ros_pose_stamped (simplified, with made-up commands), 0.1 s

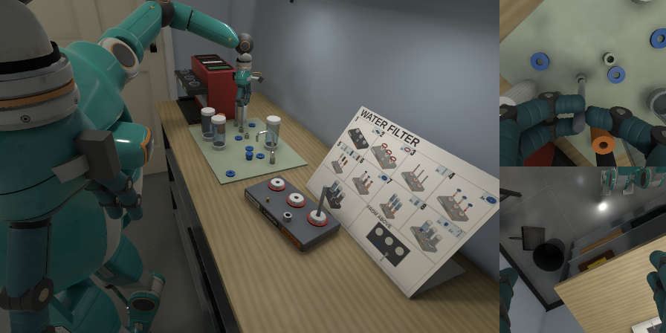R 260 -319 350, 0 0 -100, 0 100 0, 126, tips 0 -75 146, 12 74 147, -12 74 147. L 348 620 129, 1 -1 -100, -25 -97 0, 0, tips 0 10 129, 12 -6 130, -12 -7 130. Base. Camera 398 -478 571, -1 83 -56, 100 4 5
right_pose: {position: {x: 0.2603, y: -0.3195, z: 0.3497}, orientation: {x: 0.001, y: 1.000, z: 0.000, w: 0.001}}
right_gripper: {position: 0.1261}
right_thumb: {thumb_x: 0.0000, thumb_y: -0.0749, thumb_z: 0.1456}
right_index: {index_x: 0.0115, index_y: 0.0736, index_z: 0.1467}
right_middle: {middle_x: -0.0115, middle_y: 0.0736, middle_z: 0.1467}
left_pose: {position: {x: 0.3478, y: 0.6198, z: 0.1285}, orientation: {x: 0.992, y: -0.126, z: 0.004, w: 0.002}}
left_gripper: {position: 0.0000}
left_thumb: {thumb_x: 0.0000, thumb_y: 0.0101, thumb_z: 0.1290}
left_index: {index_x: 0.0115, index_y: -0.0062, index_z: 0.1299}
left_middle: {middle_x: -0.0115, middle_y: -0.0068, middle_z: 0.1305}
base: {forward: 0.0000, left: 0.0000, turn_left: 0.000}

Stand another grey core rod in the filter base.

left_pose: {position: {x: 0.3480, y: 0.6193, z: 0.1350}, orientation: {x: 0.992, y: -0.126, z: 0.004, w: 0.002}}
left_thumb: {thumb_x: 0.0000, thumb_y: 0.0092, thumb_z: 0.1286}
left_index: {index_x: 0.0115, index_y: -0.0055, index_z: 0.1296}
left_middle: {middle_x: -0.0115, middle_y: -0.0058, middle_z: 0.1301}
